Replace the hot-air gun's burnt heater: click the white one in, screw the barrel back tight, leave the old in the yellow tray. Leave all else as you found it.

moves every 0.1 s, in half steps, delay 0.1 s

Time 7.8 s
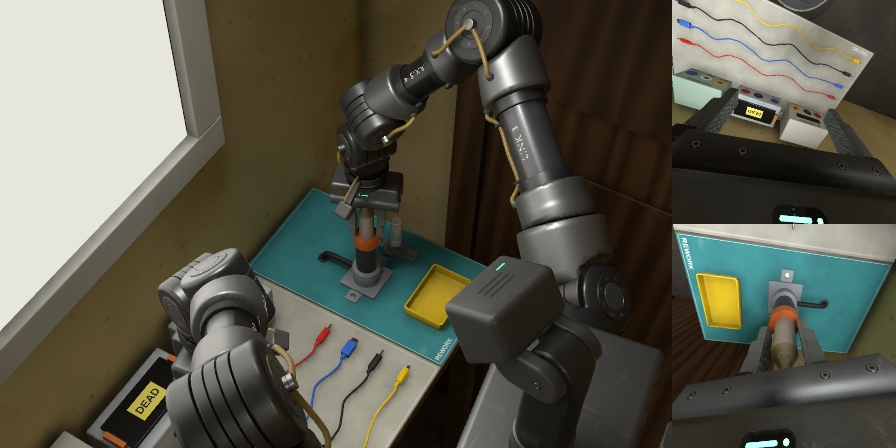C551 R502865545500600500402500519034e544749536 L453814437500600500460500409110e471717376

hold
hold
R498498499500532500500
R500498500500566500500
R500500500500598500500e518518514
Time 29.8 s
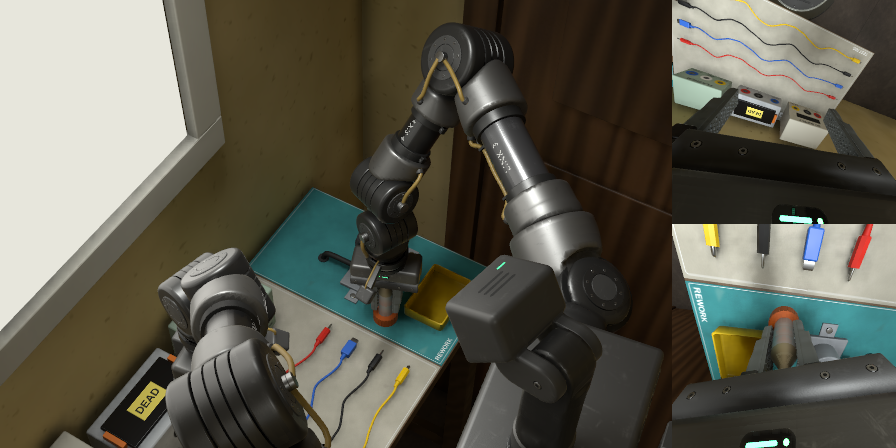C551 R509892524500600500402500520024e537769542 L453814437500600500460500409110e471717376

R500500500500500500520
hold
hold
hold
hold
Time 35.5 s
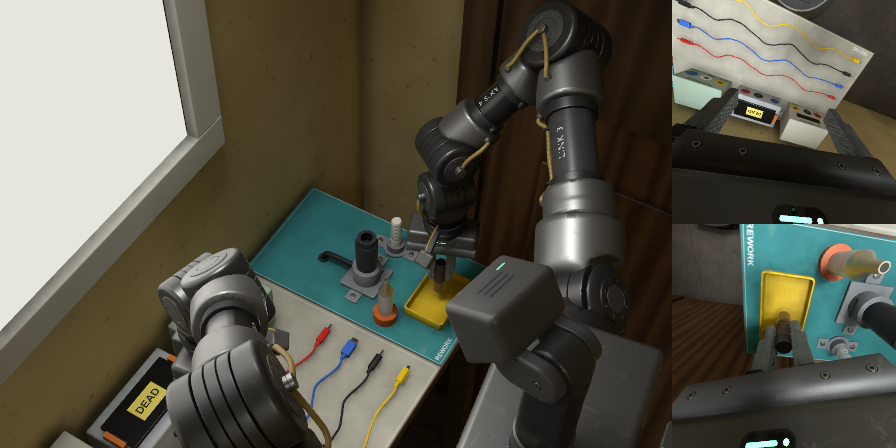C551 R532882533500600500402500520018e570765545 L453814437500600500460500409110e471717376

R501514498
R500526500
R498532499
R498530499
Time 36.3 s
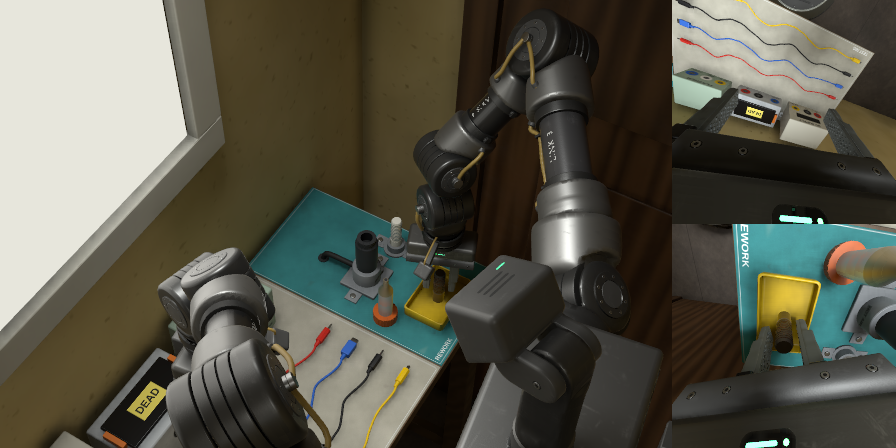C551 R532889533500600500402500520040e567770547 L453814437500600500460500409110e471717376

hold
hold
R500488500
R500474500
R497450503
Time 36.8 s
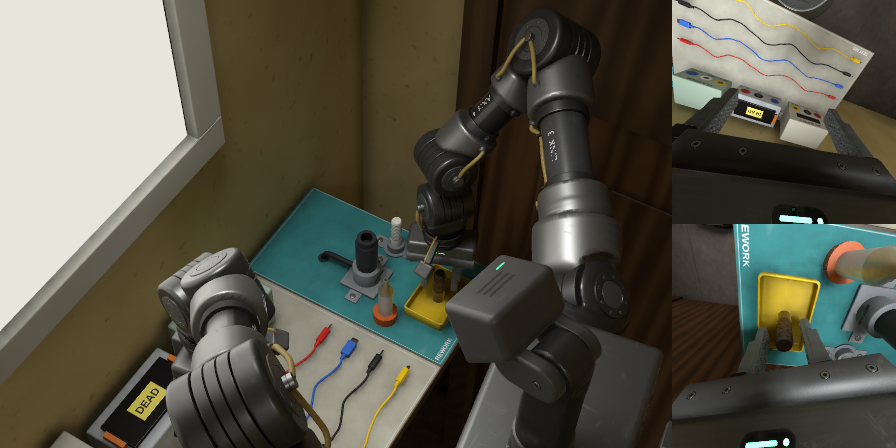C551 R532887533500600500402500520040e568768546 L453814437500600500460500409110e471717376

R494436508
R479444533
R467470557
R451492583
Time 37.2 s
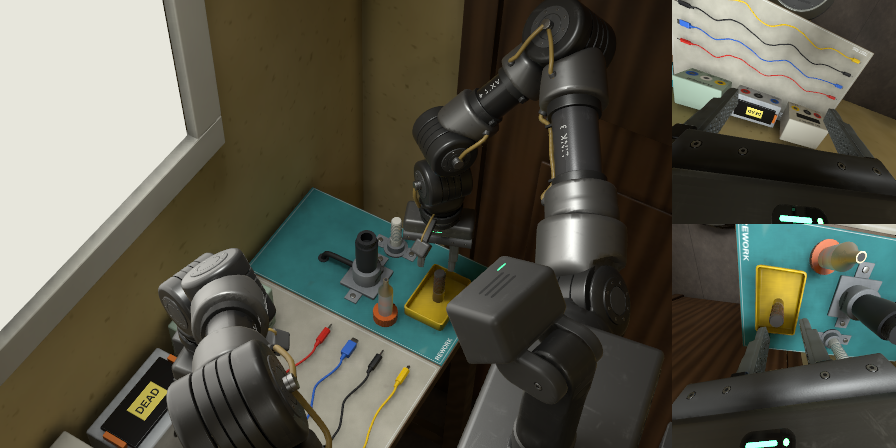C551 R528877539500600500402500520040e570762544 L453813436500600500460500409110e471717376

R444502596
R443504593
R453502580
R465502557
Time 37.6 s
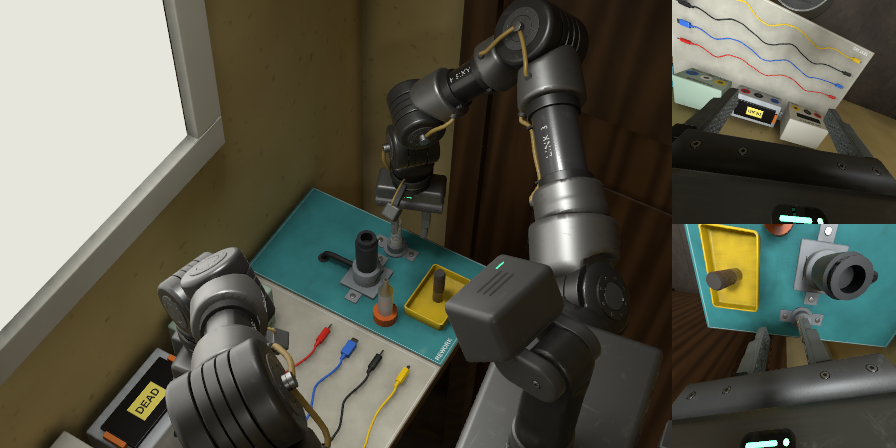C551 R518877557500600500402501520040e559762544 L453814437500600500460500409110e471717376

R478500536
R491500516
hold
hold
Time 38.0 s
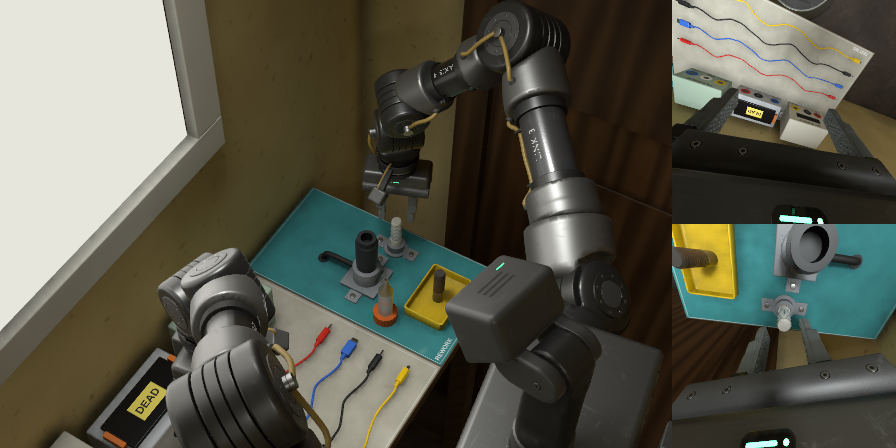C551 R515877561500600500402500519040e556763544 L453814437500600500460500409110e471717376

hold
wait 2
R500500500
R500502500
hold
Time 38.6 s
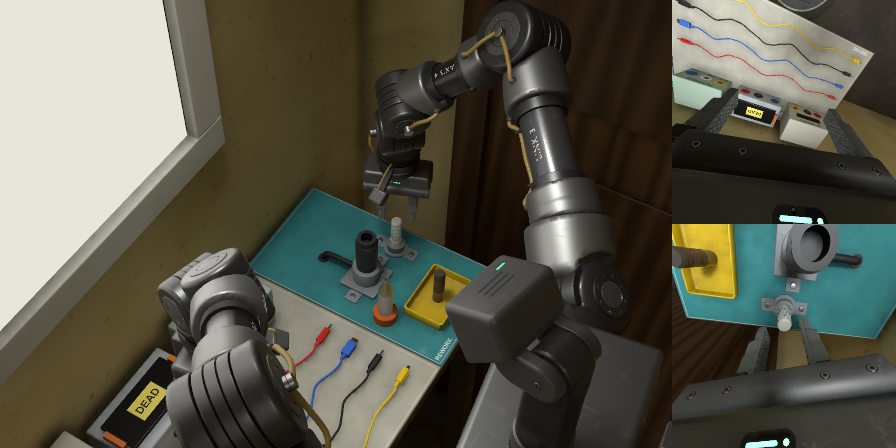C551 R515877562500600500402500520040e556763544 L453814437500600500460500409110e471717376

hold
hold
R500510500
R500522500
R500542500
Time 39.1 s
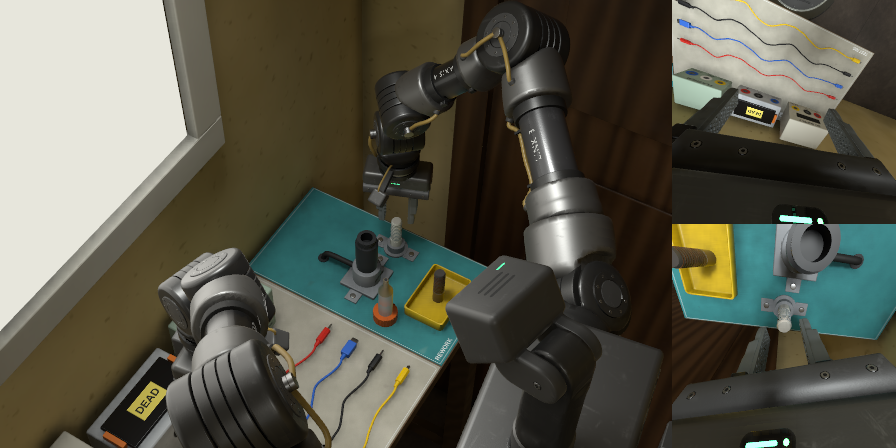C551 R515880562500600500402500520040e555764545 L453814437500600500460500409110e471717376

R498552499
R501548498
R500532500
R501516498
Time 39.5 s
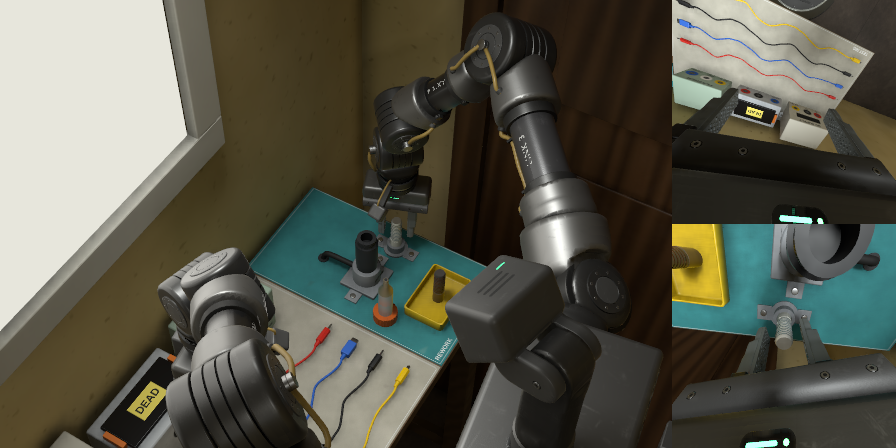C551 R515889562500600500402500520040e551770546 L453814437500600500460500409110e471717376

hold
hold
R500500500500500500460
R500500500
hold
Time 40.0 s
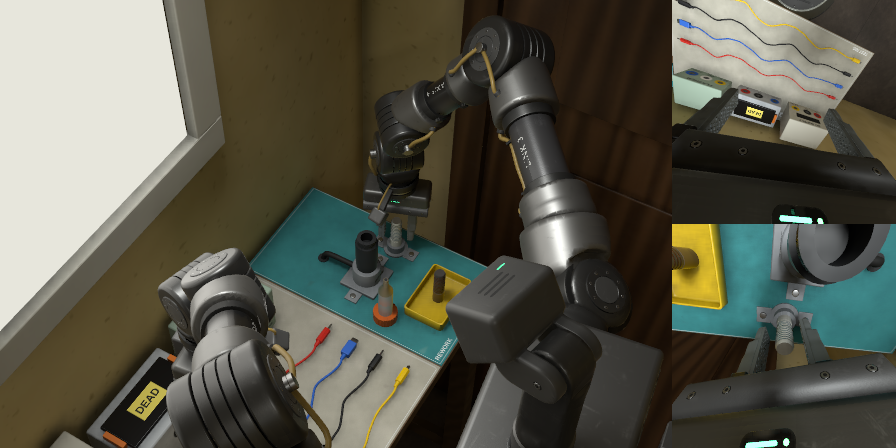C551 R515889561500600500402500520040e551771546 L453814437500600500460500409110e471717376

hold
hold
hold
hold
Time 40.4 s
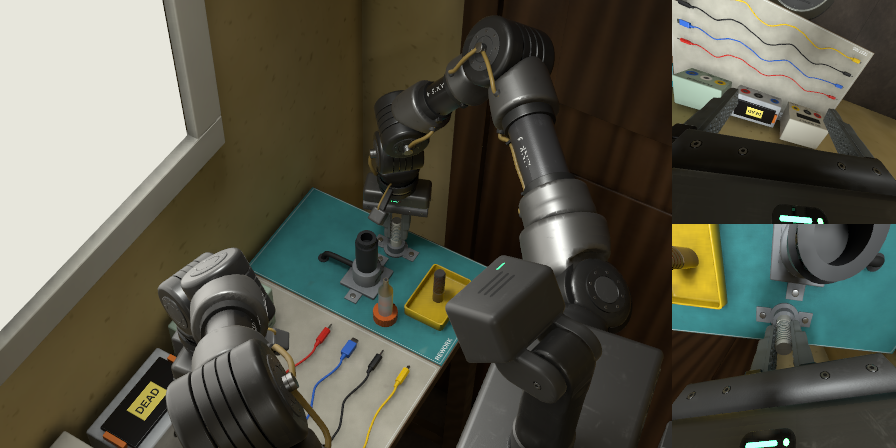C551 R515889561500600500402500520018e551771546 L453814437500600500460500409110e471717376

hold
R500488500
R500476500
R498454499
R499434497
R500410500
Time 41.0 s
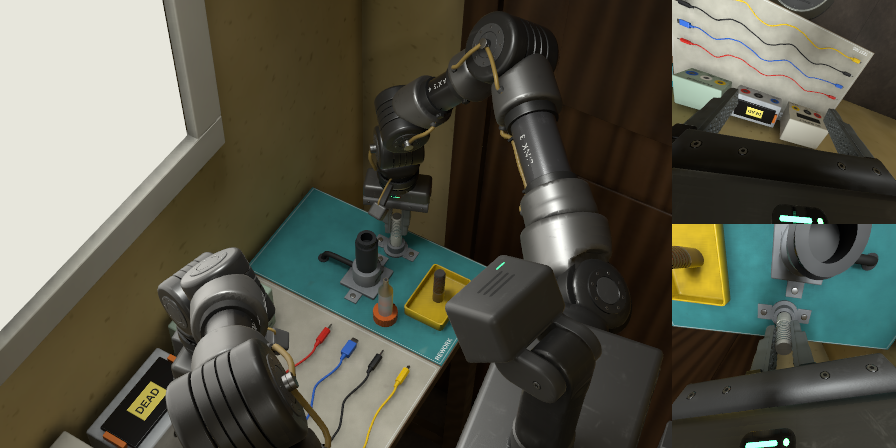C551 R515885561500600500402500519018e553768545 L453814437500600500460500409110e471717376

R499398497
R493396491
R483404478
R464430456
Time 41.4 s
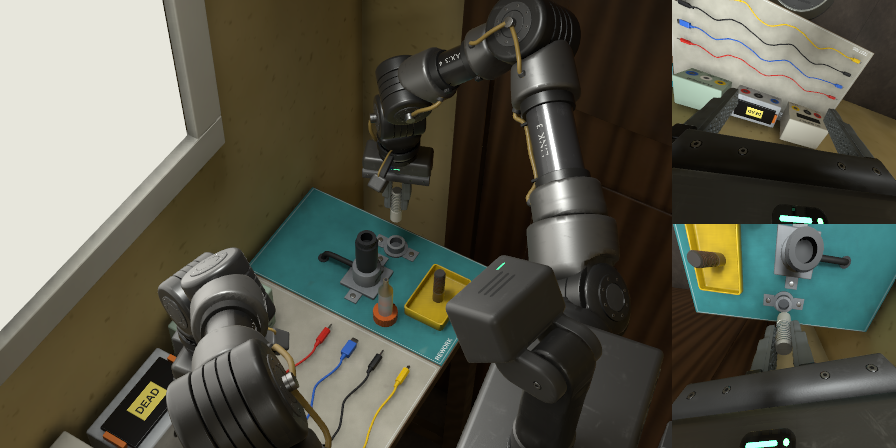C551 R514864560500600500402500520018e559752540 L453814437500600500460500409110e471717376

R449460437
R445488431
R449502437
R465514459
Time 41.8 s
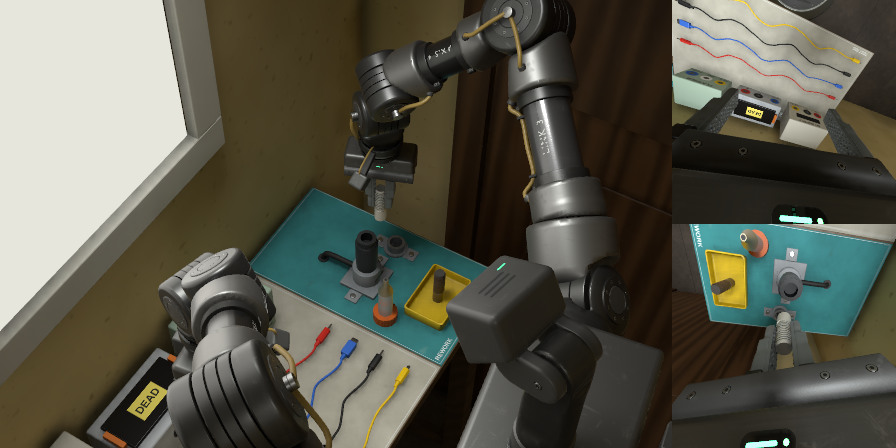C551 R506857550500600501402500520018e554748537 L453814437500600500460500409110e471717376

R485518480
R496514494
hold
hold
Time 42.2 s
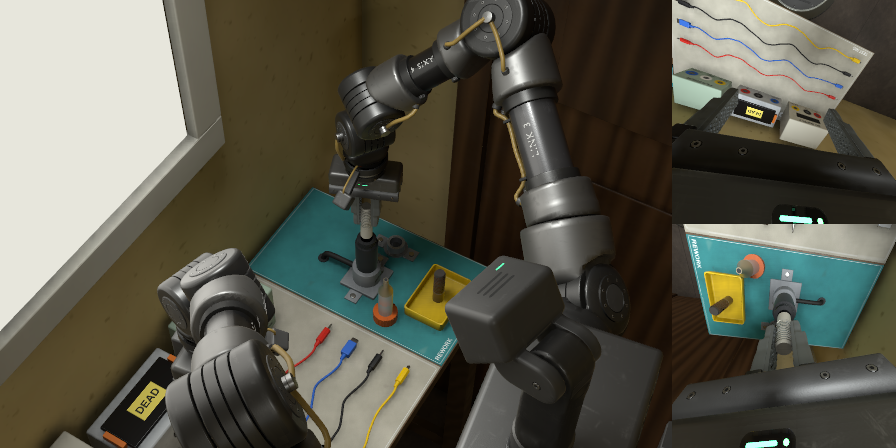C551 R501859545500600500402500520018e548748537 L453814437500600500460500409110e471717376

hold
R502504501
R502510501
R502514501
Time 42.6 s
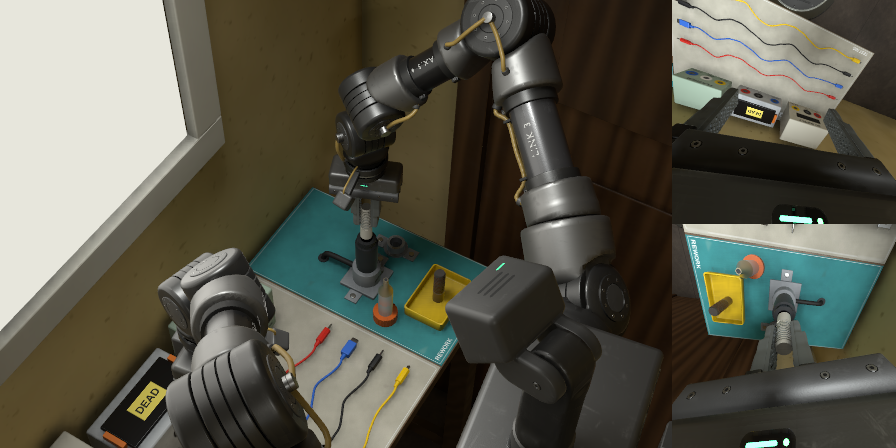C551 R501860545500600500402500519018e548749537 L453814437500600500460500409110e471717376

R500512500
R500508500
hold
hold
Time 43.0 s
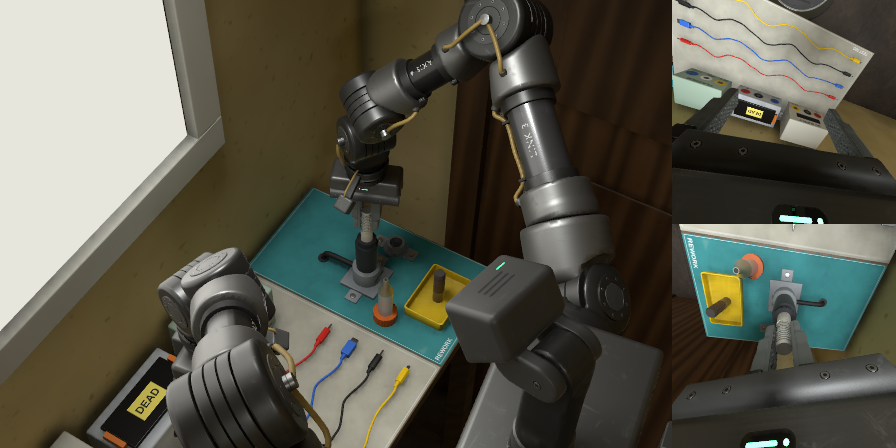C551 R502862545500600500402500520018e548750538 L453814437500600500460500409110e471717375

hold
R500508500
R500518500
R500528500
R500530500
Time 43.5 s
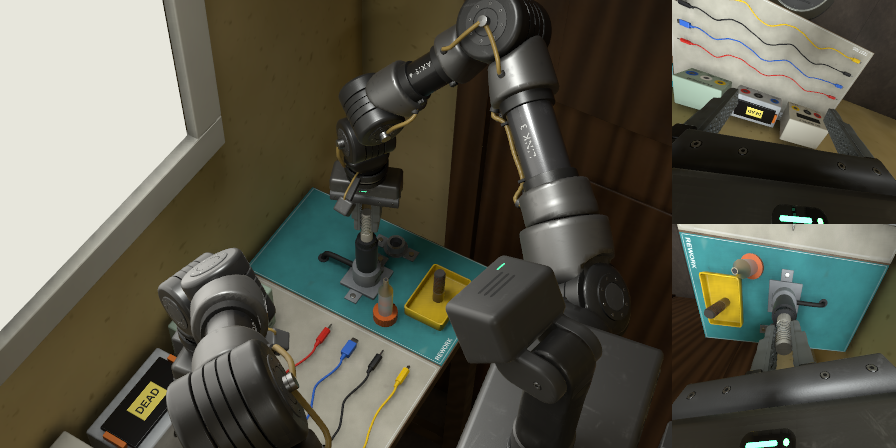C551 R502865545500600500402500519018e546752538 L453814437500600500460500409110e471717376

R500528500
R500528500
R502530501
hold
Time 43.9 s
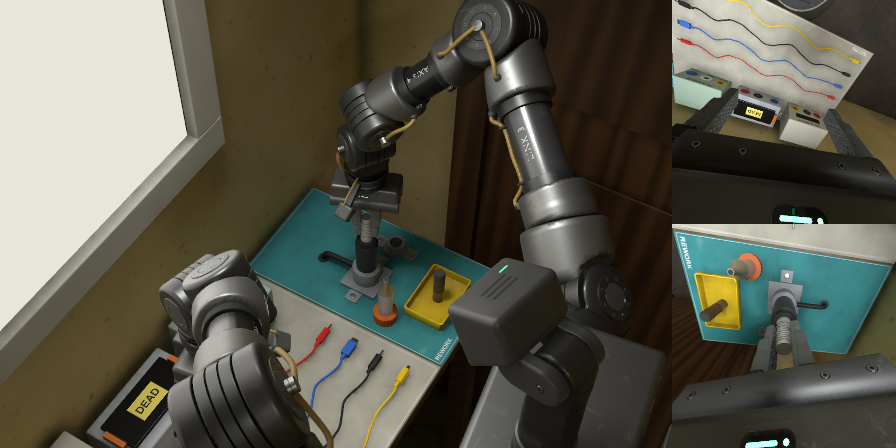C551 R501866545500600501402500520018e546753539 L454813436500600500460500409110e471717376

hold
R502530501
hold
R502526501
R502518501
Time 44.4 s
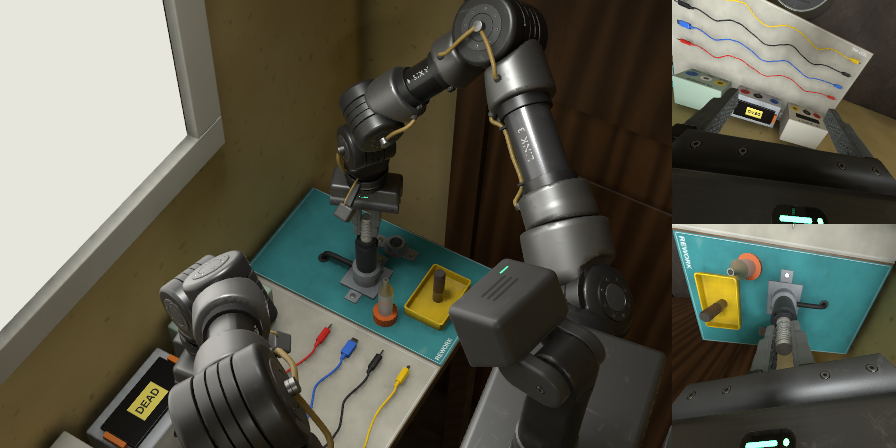C551 R501866545500600501402500519018e546753539 L454813436500600500460500409110e471717376

R502508501
R500498500
R500494500
hold
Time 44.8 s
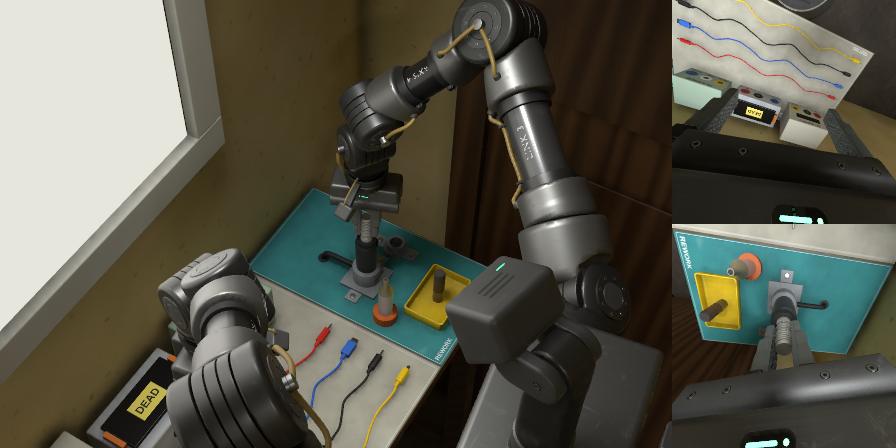C551 R501866545500600500402500519018e546752538 L453814437500600500460500409110e471717375

hold
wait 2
R500494500500500500526
hold
hold
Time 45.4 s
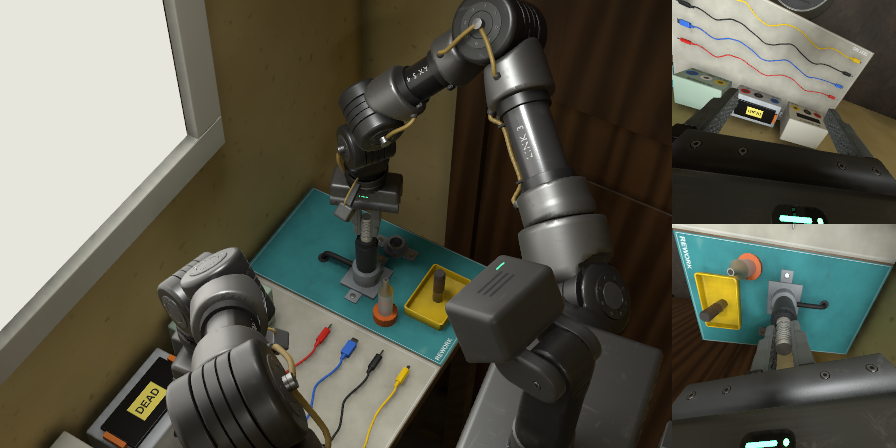C551 R501866545500600500402500519018e546752538 L453814437500600500460500409110e471717375

hold
hold
hold
R500494500
R501484498
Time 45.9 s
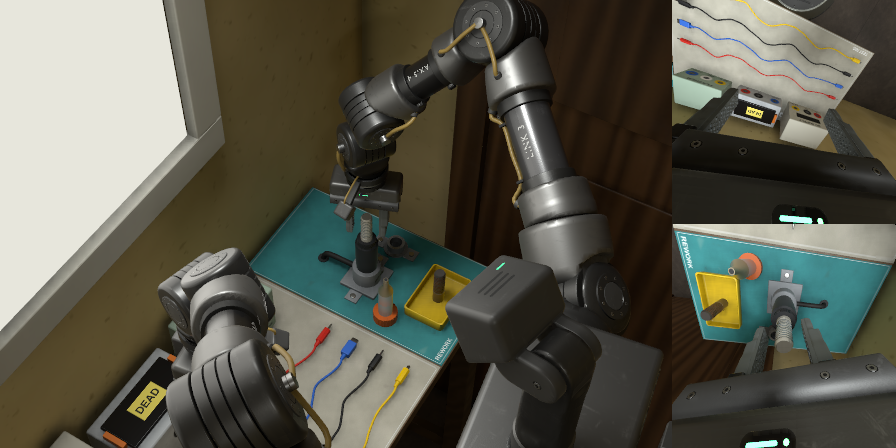C551 R501866545500600500402500519044e547752538 L453814437500600500460500409110e471717376

R501466498
R501446498
R502440490
R508448477e528472490
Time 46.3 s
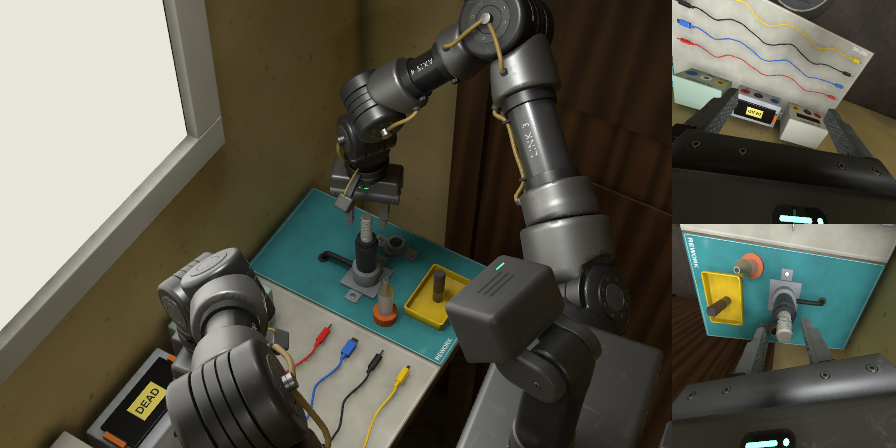C551 R501858545500600500402500519044e550746536 L453814437500600500460500409110e471717376

R517468455e527480494
R526492430
R530520419
R529544421
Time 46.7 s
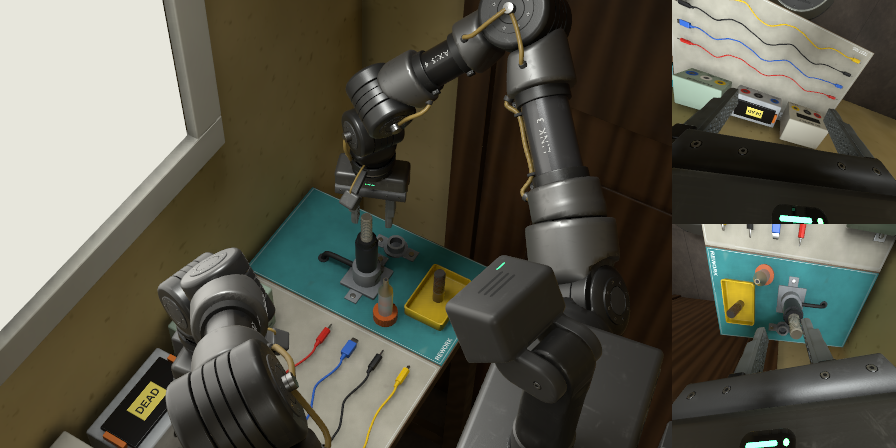C551 R505853534500600501402500519044e554743535 L453814437500600500460500409110e471717376

R522564440498500499500
R510572467
R503566488
R502548496
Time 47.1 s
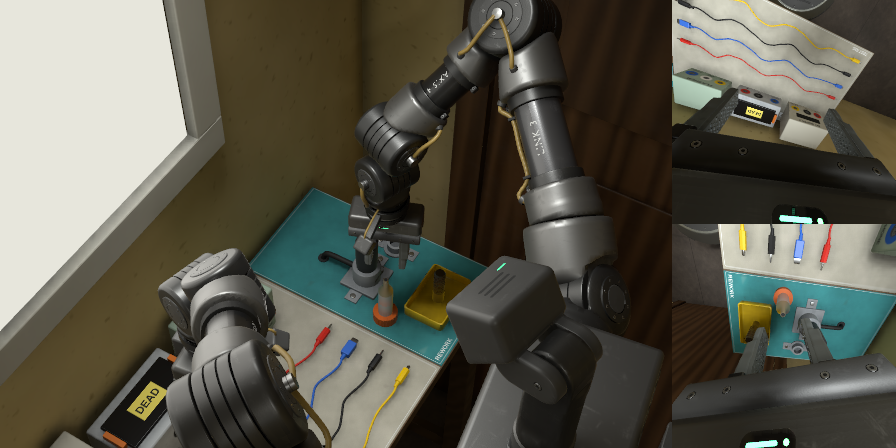C551 R509865524500600500402500520044e548751538 L453814437500600500460500409110e471717376

R501526498
hold
R500502500
hold
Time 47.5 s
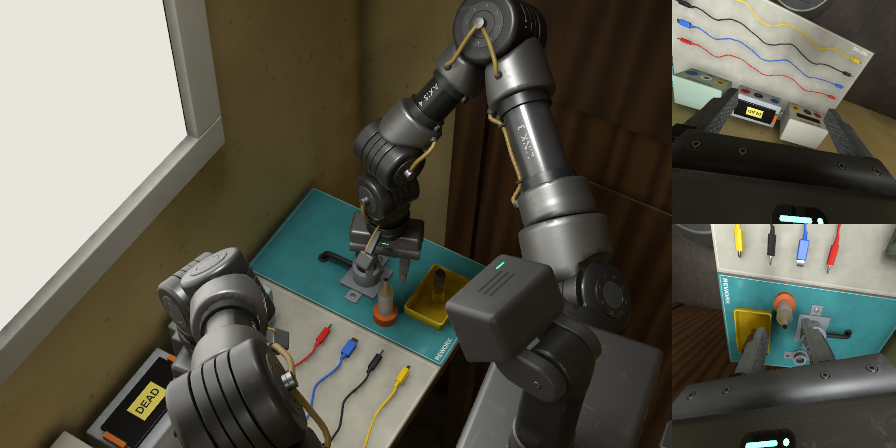C551 R509870524500600500402500519044e546753539 L453814437500600500460500409110e471717376

hold
R499510502
R500524500
R500548500
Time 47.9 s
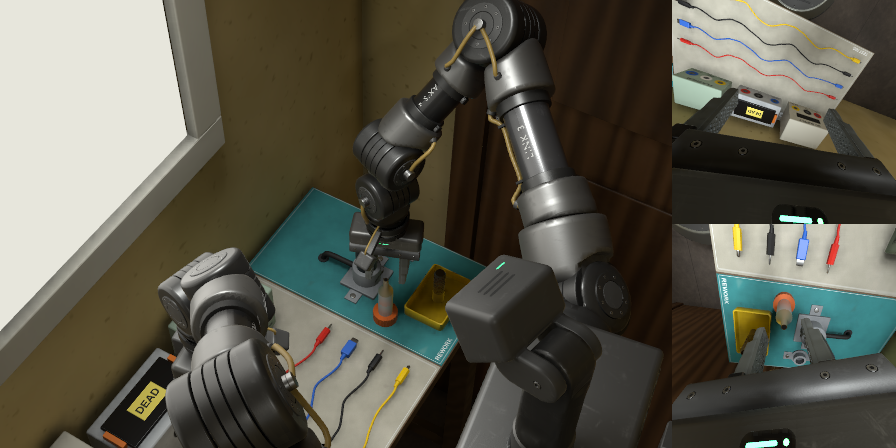C551 R509872524500600500402500520044e545755539 L453814437500600500460500409110e471717376

R500568500
R500580500
R500576500
R500558500
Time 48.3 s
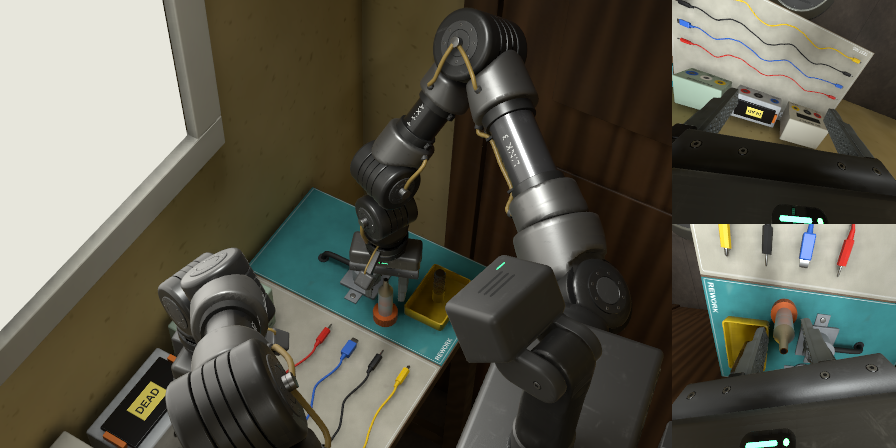C551 R509887524500600500402500519044e539765541 L453814437500600500460500409110e471717376

R501536498
R500516500
hold
R500500500
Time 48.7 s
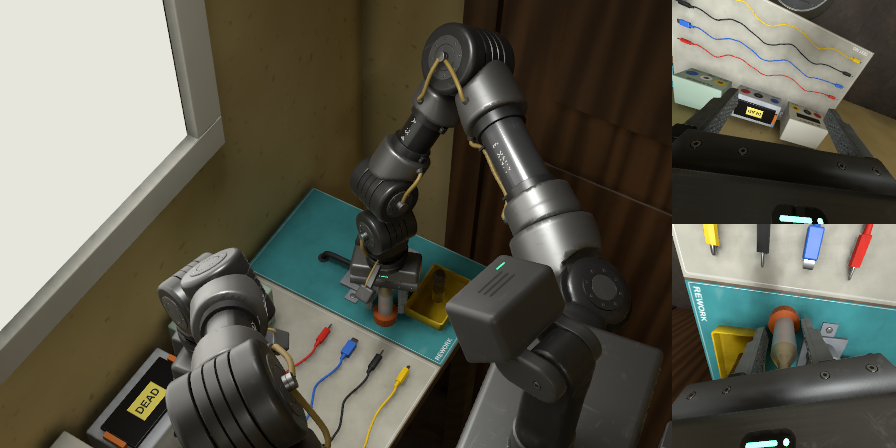C551 R509892524500600500402500519044e537769542 L453814437500600500460500409110e471717376

R500500500500500500460
R500500500500500500460
R500498500500500500460
R501498498500500500472
hold
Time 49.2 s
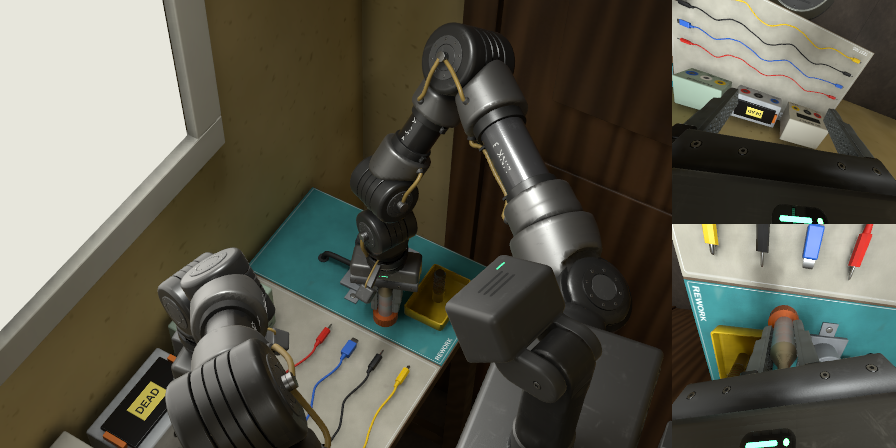C551 R509892525500600500402500520024e537769542 L453814437500600500460500409110e471717376

hold
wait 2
R498488499
R500472500
R500444500
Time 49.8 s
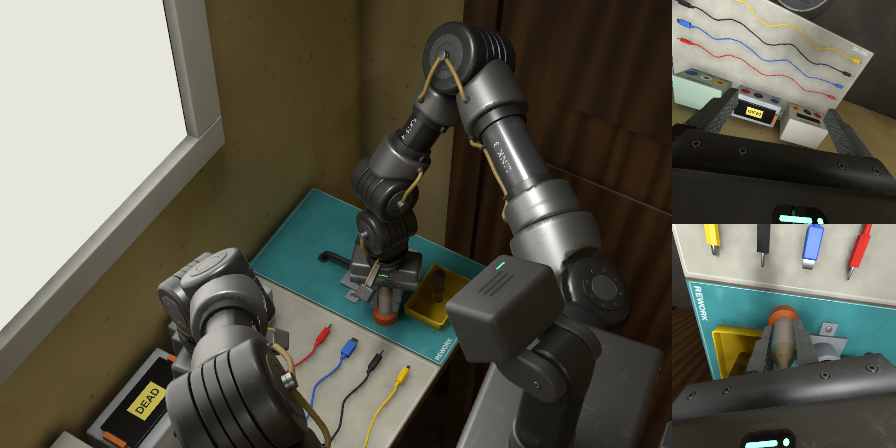C551 R509889524500600500402500519024e538767542 L453814437500600500460500409110e471717376

R501420498
R500398500
R500386500
R500380500
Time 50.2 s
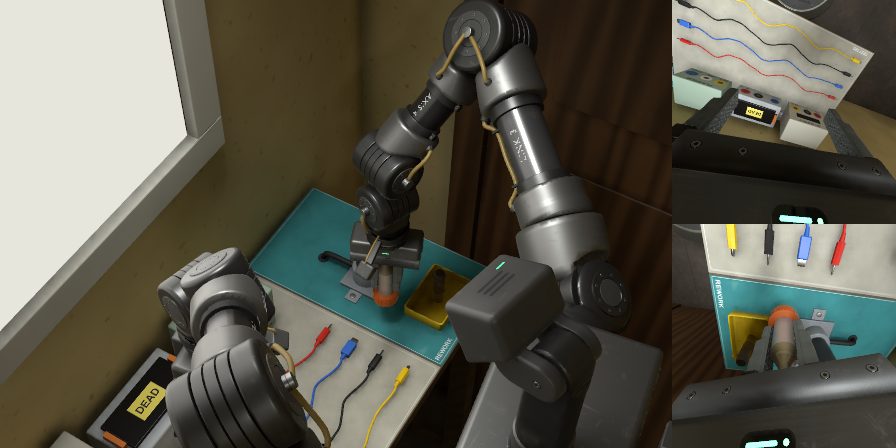C551 R509871525500600500402500519024e546753539 L453814437500600500460500409110e471717376

R499382502
R492390518
R484404541e540454478
R474434570
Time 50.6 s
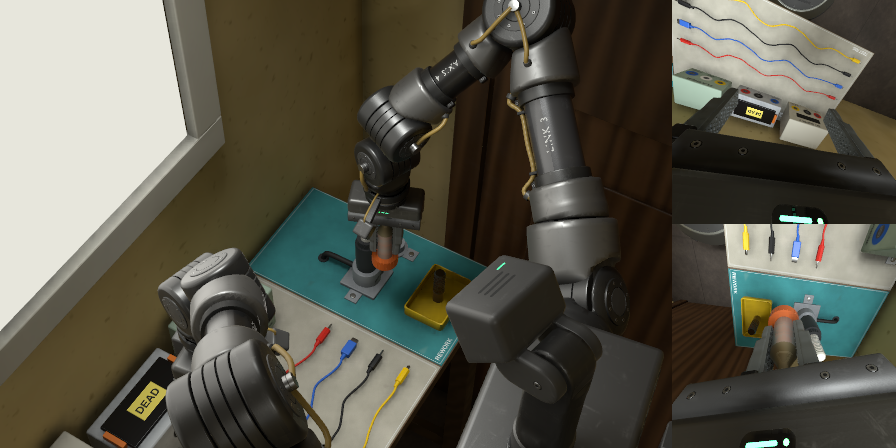C551 R508849528500600500402500519024e556740533 L453814436500600500460500409110e471717376

R467466588
R471500583
R478522562
R488540534
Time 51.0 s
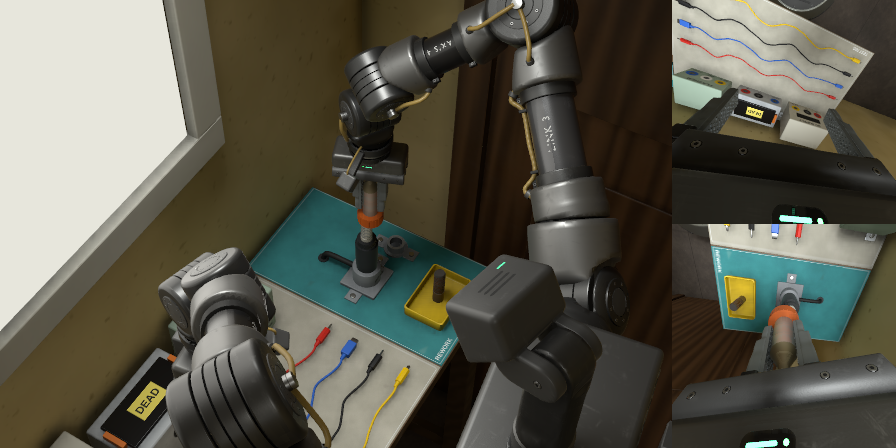C551 R502846544500600499402501520024e554741534 L453814437500600500460500409110e471717376

R495550511
R500558500
R501558498
R501546498
